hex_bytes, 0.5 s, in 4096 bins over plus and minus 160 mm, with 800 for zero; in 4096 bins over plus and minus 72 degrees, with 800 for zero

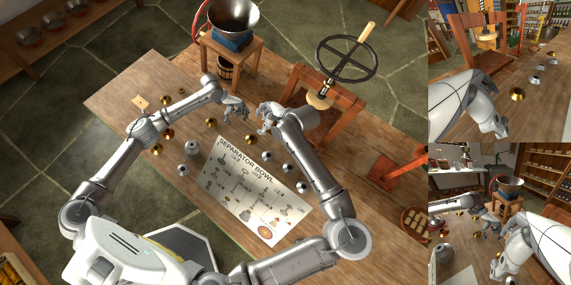R 168 875 479, -46 89 -9, 3 11 99, 38, tips 13 13 128, 16 88 129, 7 47 80, -11 43 71. L 111 1081 598, 10 87 -49, -94 -7 -32, 38, tips 13 -14 127, 16 -88 129, 7 -47 80, -11 -43 72. Base. Camera 1155, 0 91 41, 100 0 0

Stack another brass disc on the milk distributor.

2925CE7D27F6820797A1D8008008008008008008008008008008008009A8564A1B7F380E8A0A33800800800800800800800800800800800800800800800
